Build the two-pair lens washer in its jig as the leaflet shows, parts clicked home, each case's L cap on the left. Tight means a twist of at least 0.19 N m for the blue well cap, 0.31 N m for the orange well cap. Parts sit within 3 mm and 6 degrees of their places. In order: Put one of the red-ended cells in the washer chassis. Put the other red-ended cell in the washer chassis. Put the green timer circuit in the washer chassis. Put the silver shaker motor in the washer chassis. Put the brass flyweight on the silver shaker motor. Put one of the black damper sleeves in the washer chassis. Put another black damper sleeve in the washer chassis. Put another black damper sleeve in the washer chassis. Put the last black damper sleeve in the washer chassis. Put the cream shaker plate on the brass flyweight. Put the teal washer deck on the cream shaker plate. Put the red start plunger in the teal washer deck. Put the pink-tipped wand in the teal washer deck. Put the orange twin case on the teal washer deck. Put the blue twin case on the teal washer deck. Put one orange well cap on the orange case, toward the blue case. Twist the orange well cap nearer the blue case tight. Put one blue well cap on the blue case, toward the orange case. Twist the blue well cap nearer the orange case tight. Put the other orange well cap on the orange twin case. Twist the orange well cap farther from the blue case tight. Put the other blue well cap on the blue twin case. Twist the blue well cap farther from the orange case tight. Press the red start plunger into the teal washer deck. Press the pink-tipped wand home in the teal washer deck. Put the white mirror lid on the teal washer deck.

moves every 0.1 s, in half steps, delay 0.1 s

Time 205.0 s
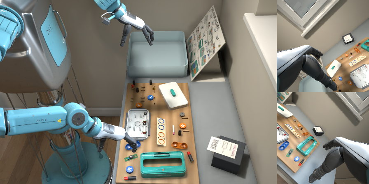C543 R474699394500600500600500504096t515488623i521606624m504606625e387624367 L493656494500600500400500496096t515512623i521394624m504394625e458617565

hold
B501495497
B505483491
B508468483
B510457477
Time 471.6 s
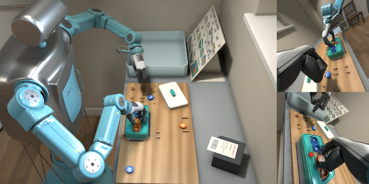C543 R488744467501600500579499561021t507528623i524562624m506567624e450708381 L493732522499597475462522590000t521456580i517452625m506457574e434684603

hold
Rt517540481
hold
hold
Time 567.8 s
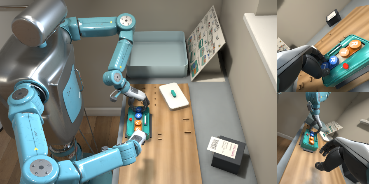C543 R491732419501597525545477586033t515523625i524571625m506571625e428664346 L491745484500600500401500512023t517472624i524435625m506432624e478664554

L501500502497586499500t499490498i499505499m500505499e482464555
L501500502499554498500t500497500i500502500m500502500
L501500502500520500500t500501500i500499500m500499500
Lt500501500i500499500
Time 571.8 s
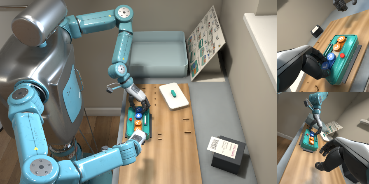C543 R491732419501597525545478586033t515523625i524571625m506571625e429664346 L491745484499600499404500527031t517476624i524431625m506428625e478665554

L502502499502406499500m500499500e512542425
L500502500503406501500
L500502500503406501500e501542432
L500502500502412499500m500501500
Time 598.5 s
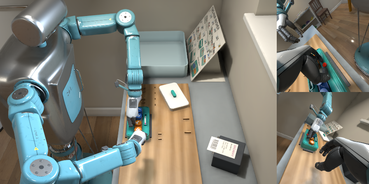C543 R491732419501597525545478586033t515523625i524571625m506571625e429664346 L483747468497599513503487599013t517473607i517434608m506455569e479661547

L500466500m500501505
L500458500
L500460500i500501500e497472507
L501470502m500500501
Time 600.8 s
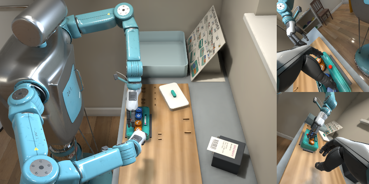C543 R491732419501597525545478586033t515523625i524571625m506571625e428664346 L484737469496599513498487599090t515503625i524398625m506398625e478654551

L551498550500448493500t500489500i500512500m500512500
L567498564499432491500t500489500i500511500m500513500
L574498571496424491500t500487500i500511500m500512500
L575496573496422491500t500487500i500512500m500512500
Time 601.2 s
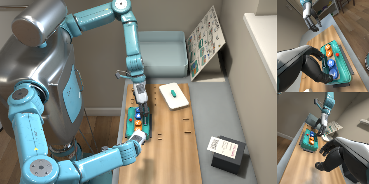C543 R491732419501597525545477586033t515523625i524571625m506571625e428664346 L497737482497599510453490588060t515489625i524413626m506415625e475650560

L577496572496420491500t500489500i500511500m500512500
L579498572497420492500t500491500i500512500m500512500e486524541
L579498572496420493500t500501500i500501500m500501500e491518526
L578498573496420493500t500496499i500503499m500502499e496516512
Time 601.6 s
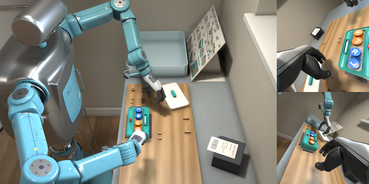C543 R491732419501597525545477586033t515523625i524571625m506571625e428664346 L514736497498600505412496547036t515478625i524426626m506427625e472655569

L577498572497422495500t500499500i500504500m500503500e499514506
L574498571497424495500t500499500i500502500m500502500e502512499
L565498562497432495500t500496499i500503500m500503500e507510488
L553498551498442497500t500499500i500502500m500502500
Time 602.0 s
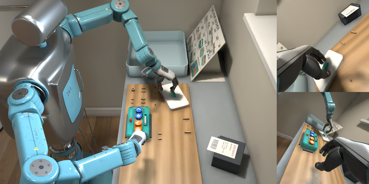C543 R491732419501597525545478586033t515523625i524571625m506571625e429664346 L530735512499600501400499493033t515477624i524428625m506428625e472658569

L540498538499458498500t500498500i500502500m500501500
L526500524499472498500t500495499i500503499m500502499
L514500510t500499500i500501500m500501500
L504500502500496500500t500501500
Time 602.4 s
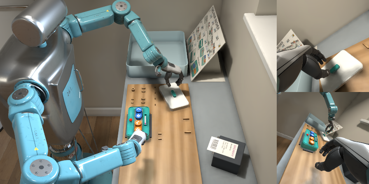C543 R491732419501597525545478586033t515523625i524571625m506571625e428664346 L536735518500600500404500471027t515473624i524431625m506431624e473659567

L500500500t500503501
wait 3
Li500499500
Lt518494500i501486501m501494502
Lt541473491i502462496m501472504
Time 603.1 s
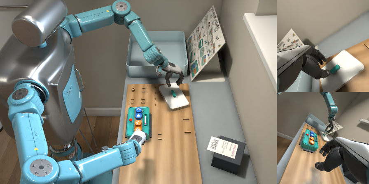C543 R491732419501597525545478586033t515523625i524571625m506571625e428664346 L536735518500600500404500470030t516476625i524430625m506431625e474659567

Lt550454475i503443484m500440495
Lt533440460i502446475m498428478
Lt503443457i500469481m497453480
Lt488463472i500486488m498475481
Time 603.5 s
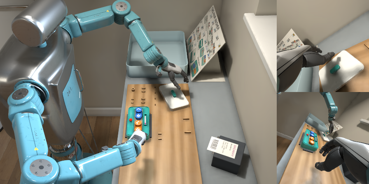C543 R491732419501597525545478586033t515523625i524571625m506571625e428664346 L536735518500600500404500471043t572424595i527368608m506362617e474659567

Lt488484488
Lt495499502i501502502m500506505
Lt495508511i502509508m500558522
Lt488515516i502522516m501602497
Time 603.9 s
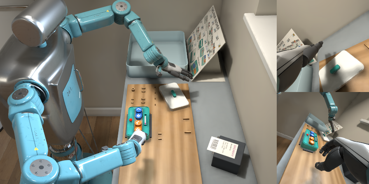C543 R491732419501597525545478586033t515523625i524571625m506571625e428664346 L536735518500600500404500471025t559399577i527363603m504355610e474659567

Lt478520515i501525516m501594453
Lt479515508m499551439
Lt486506502m500511460
Lt495502499
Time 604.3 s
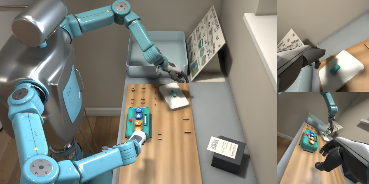C543 R491732419501597525545478586033t515523625i524571625m506571625e428664346 L536735518500600500404500471000t536419594i529388620m505460572e474659567

Lt499503501m500500496
L498500497500504500500m500500498
L487502487500522500500
L474502472500544500500
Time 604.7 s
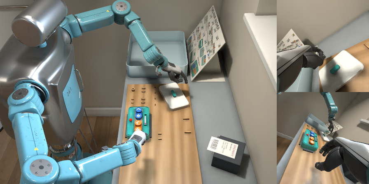C543 R491732419501597525545478586033t515523625i524571625m506571625e428664346 L536735517500600500404500474000t533421595i528390621m505460564e473659568

L458504456500570500500e486490526
L445506443500590500500e484486527
L439506437498600501500e487484521
L439506437498600501500
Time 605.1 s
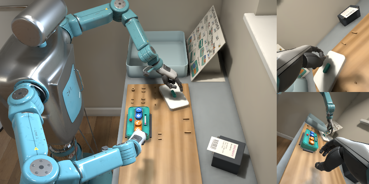C543 R491732419501597525545477586033t515523625i524571625m506571625e429664346 L526736507500600501404500528000t533422595i528390621m505460564e470657573

L449504445498586501500
L457504454498570501500
L463502460498562501500
L466502463500560500500e509500482
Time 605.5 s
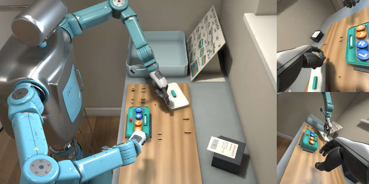C543 R491732419501597525545478586033t515523625i524571625m506571625e429664346 L515737496500600500437500578000t533422595i528390621m505460564e471652569

L467504462500560500500e506546501
L462506461500562500500e502578511
L464508464496560501500e498584508
L467514469484556498500
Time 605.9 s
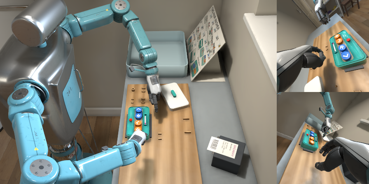C543 R491732419501597525545478586033t515523625i524571625m506571625e428664346 L508738488500600500477500597000t533422595i528390621m505460564e472665570

L472528476470546498500
L484542491456526498500
L496548505450508500500
L501544509457500500500
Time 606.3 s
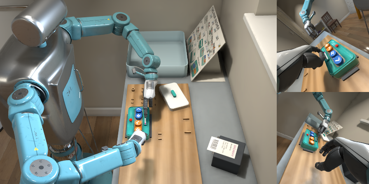C543 R491732419501597525545478586033t515523625i524571625m506571625e428664346 L503745483498597475503525597000t533422595i528390621m505460564e466686574

L502534506470500498500
L501524502484500498500
L500518500
hold
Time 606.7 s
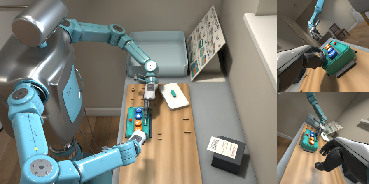C543 R491732419501597525545478586033t515523625i524571625m506571625e428664346 L503751484498590457503543590000t533422595i529389621m505460564e461697574

hold
L499502503i500502501
L499502506
L501502504i500503501
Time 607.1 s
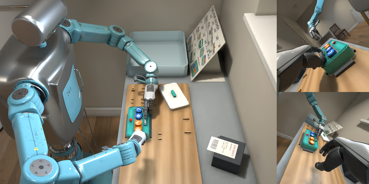C543 R491732419501597525545478586033t515523625i524571625m506571625e429664346 L503752484498590457503543590000t533422595i529388621m505460564e460697575

L501496502503500501500
L500480500507500500500
L499464496521500498500i499503501e527442504
L499450491542502498500i500501501e552394487
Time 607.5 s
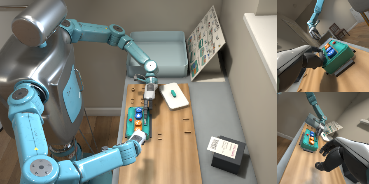C543 R491732419501597525545478586033t515523625i524571625m506571625e429664346 L503749485498592461503539592000t533422595i529391621m505460564e463691575

L501446490557500498500i500499500
L502456492552500499500
L502472496536498500500
L500486500517498501500
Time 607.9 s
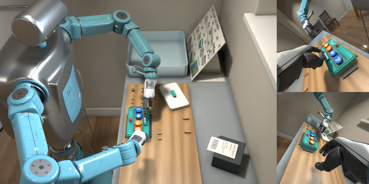C543 R491732418501597525545478586033t515523625i524571625m506571625e429664346 L503740484500600496504504600000t533422595i529390622m505460564e473670568

L500494500504500499500
L500500500
hold
L498498511498496501500
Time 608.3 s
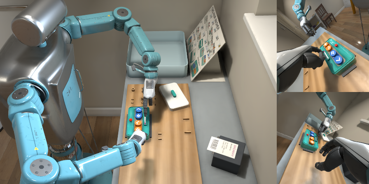C543 R491732419501597525545478586033t515523625i524571625m506571625e429664346 L503739484500600500504500600000t533422595i529390622m505460564e473668567

L492494534493488500500
L484488566487478502500
L476484598481466503500e426494612
L472482613476460504500e402494620
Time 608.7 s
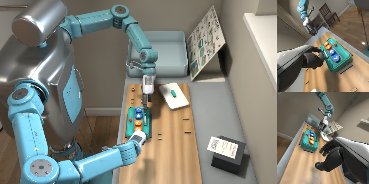C543 R491732419501597525545477586033t515523625i524571625m506571625e429664346 L501737494500600493491507599000t533422595i529390622m505460564e464668583

L471480608476462507500
L476484593481468508500
L483490569487476506500
L491494544491484504500
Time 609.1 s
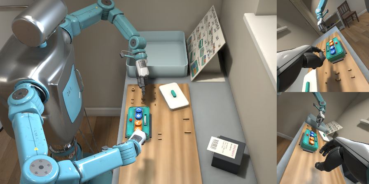C543 R491732419501597525545477586033t515523625i524571625m506571625e428664346 L495733515500597478465521591000t533422595i529390622m505460564e444669601

L496498519
L499500506
hold
hold
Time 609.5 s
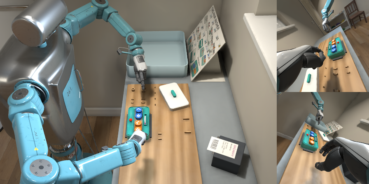C543 R491732419501597525545478586033t515523625i524571625m506571625e428664346 L494732519500597475461523589000t533422595i529390622m505460564e441669602

hold
L507504474506508498500
L514508445512518497500
L523514415517528493500e591490434
L527518396520536494500e608492406
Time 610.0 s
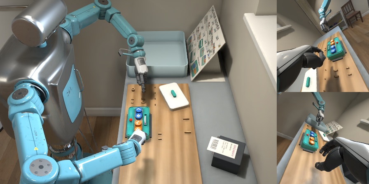C543 R491732419501597525545478586033t515523625i524571625m506571625e429664346 L496734511499598480469519593000t533422595i529390622m505460564e452668595

L527518388523540494500e606494388
L524520392521536496500e589502385
L520524415507528496500e557522412
L513530441489520498500e521548452
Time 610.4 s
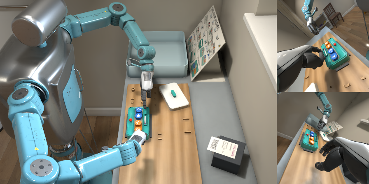C543 R491732418501597525545478586033t515523625i524571625m506571625e429664346 L502738489499600495496505600000t533422595i529390622m505460564e471670572

L507540474466512499500e484584501
L502548499450504500500e456612527
L501546512452498501500e450602529
L501536509464498500500
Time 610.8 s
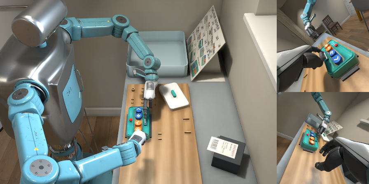C543 R491732419501597525545478586033t515523625i524571625m506571625e429664346 L503747483498595470503530595000t533422595i529390621m505460564e465689574

L501526504480500499500
L501520502
L500512500
hold
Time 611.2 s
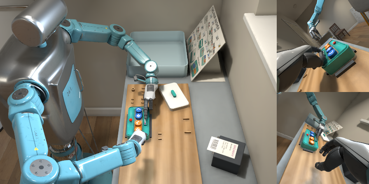C543 R491732419501597525545478586033t515523625i524571625m506571625e428664346 L503751484498591458503542591000t533422595i529389621m505460564e461696574

L499502503
L501502504
Li499503501
L501500502503498501500
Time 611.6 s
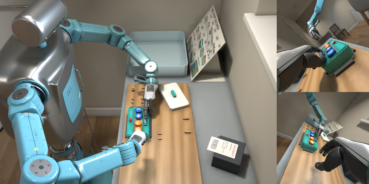C543 R491732419501597525545478586033t515523625i524571625m506571625e428664346 L503752484498591458503542590000t533422595i529388621m505460564e461696574

L500486500507498500500
L500470500514500500500i499504501
L500452493535502498500
L499446488554502498500i500499500e561376469
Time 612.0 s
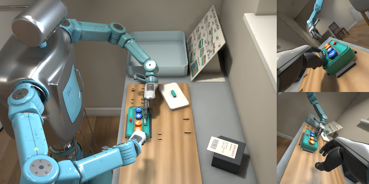C543 R491732419501597525545478586033t515523625i524571625m506571625e429664346 L503748484498594466503535594000t533422595i528392622m505460564e465687575

L501452490554500498500
L502466496542498498500
L502482499522500500500
L500494500508500502500
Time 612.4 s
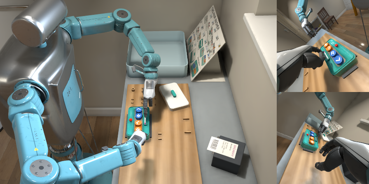C543 R491732418501597525545478586033t515523625i524571625m506571625e429664346 L503739484501600499504501600000t533422595i528390621m505460564e474668567

hold
hold
L493494526493490500500
L486490558487480502500
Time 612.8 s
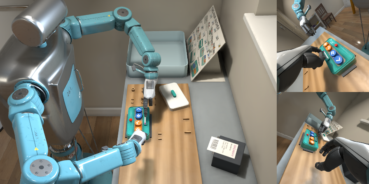C543 R491732418501597525545478586033t515523625i524571625m506571625e428664346 L503739484500600500503500600000t533422595i528390621m505460564e472668569

L477484592481468503500e434494607
L471480611476462504500e406492623
L472480613477462506500
L474484602480466506500
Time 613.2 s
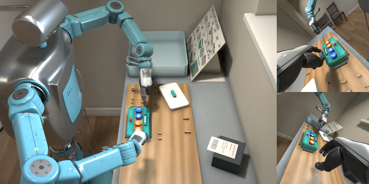C543 R491732419501597525545477586033t515523625i524571625m506571625e428664346 L498735504500599485478514597000t533422595i528390622m505460564e454667593

L481488575484474506500
L488492551489482505500
L495496525495490503500
L498500508
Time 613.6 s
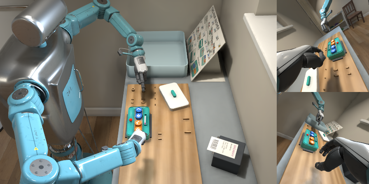C543 R491732419501597525545477586033t515523625i524571625m506571625e428664346 L494732518500597475461523589000t533422595i528390622m505460564e441669602

hold
L500500500
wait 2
L505504475504508499500
L512510446511518498500
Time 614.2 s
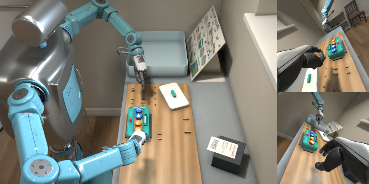C543 R491732419501597525545478586033t515523625i524571625m506571625e429664346 L494732518499597475461523589000t533422595i528390622m505460564e443668601

L523516415517530493500e593492433
L527518396522536493500e610488405
L527518386523538494500e606492388
L526518391518536495500e588504386
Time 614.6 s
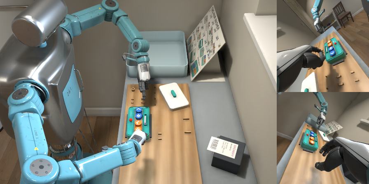C543 R491732419501597525545478586033t515523625i524571625m506571625e429664346 L499736500499599489483511598000t533422595i528390622m505460564e464667583

L520522415505530497500
L513530443489522498500
L505540475466510499500
L502548499450502500500
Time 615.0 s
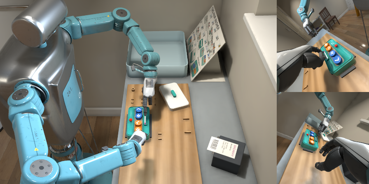C543 R491732418501597525545478586033t515523625i524571625m506571625e428664346 L503741483498599488504512599000t533422595i528390622m505460564e470678571

L502546511452498501500
L501536509466498499500
L501526504482500498500
L501520502
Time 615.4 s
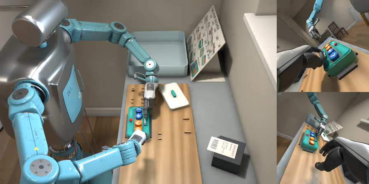C543 R491732419501597525545478586033t515523625i524571625m506571625e428664346 L503750484498591459503541591000t533422595i528390622m505460564e461695575

L500512500498500501500
hold
L498502501
L499502503502500499500
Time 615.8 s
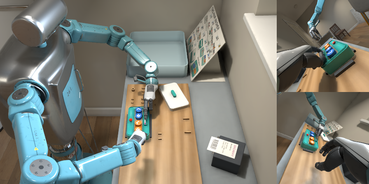C543 R491732419501597525545478586033t515523625i524571625m506571625e428664346 L503752484498590457503543590000t533422595i529389621m505460564e461697574

Li500502501
L501500502i500503501
L500486500507500500500e509476503
L499468498514500500500e521452506
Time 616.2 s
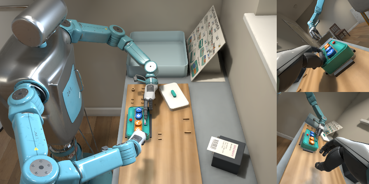C543 R491732419501597525545478586033t515523625i524571625m506571625e428664346 L503751484498591458503542591000t533422595i529388621m505460564e462695575

L500452493535502498500e543410493
L501448490554502498500
L502452492554500498500i500499500
L499466496542498498500
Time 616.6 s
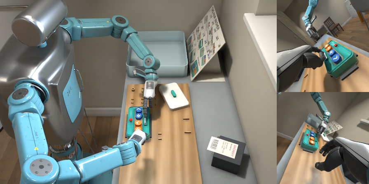C543 R491732419501597525545478586033t515523625i524571625m506571625e429664346 L503742484499599485504515599000t533422595i529391622m505460564e471674570

L500482500523498499500
hold
L500498500501500502500
hold
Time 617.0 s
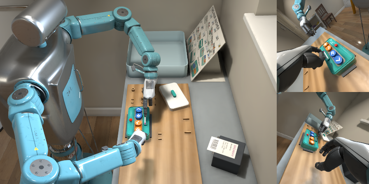C543 R491732419501597525545478586033t515523625i524571625m506571625e429664346 L503739484500600500503500600000t533422595i529390622m505460564e474668567

hold
L493496526493490500500
L486490558488480501500e463492570
L479484591482470502500e436490603
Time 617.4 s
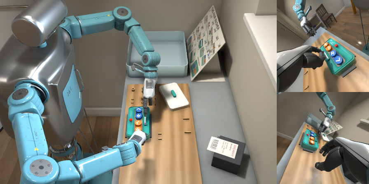C543 R491732418501597525545477586033t515523625i524571625m506571625e429664346 L502738488500600497499503600000t533422595i529390622m505460564e470667574

L472480610477462506500e410500618
L472482613476460507500e394504614
L476484600480464506500
L481488575486474507500
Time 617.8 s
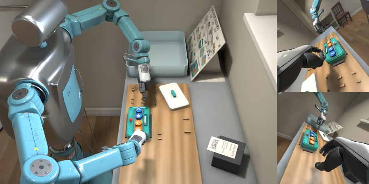C543 R491732419501597525545477586033t515523625i524571625m506571625e429664346 L497734510500598481472518594000t533422595i529390622m505460564e449667597

L488492551491484504500
L495496525495492503500
L498500508
hold
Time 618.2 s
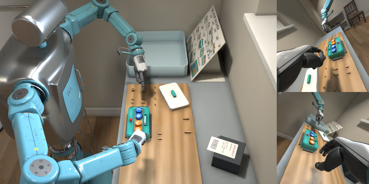C543 R491732419501597525545477586033t515523625i524571625m506571625e428664346 L494732519499597475461523589000t533422595i529390622m505460564e441668602

hold
hold
L507500474505508497500
L514500445511518495500
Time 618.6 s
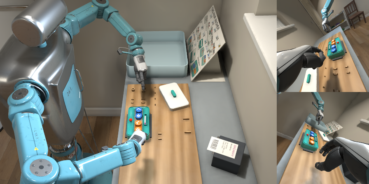C543 R491732419501597525545478586033t515523625i524571625m506571625e429664346 L495732517499597476463522590000t533422595i529390622m505460564e443668601

L523498412517528493500e591484434
L526498391522536493500e608480406
L526500384523538494500e604482390
L526502391521536496500e588492383
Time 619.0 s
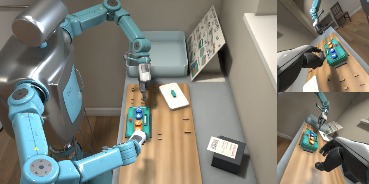C543 R491732419501597525545478586033t515523625i524571625m506571625e429664346 L500732496499600491487509599000t533422595i529390622m505460564e464665582

L519512417508528497500e557512412
L512524446492520498500
L506540477477510498500
L502550496466502499500
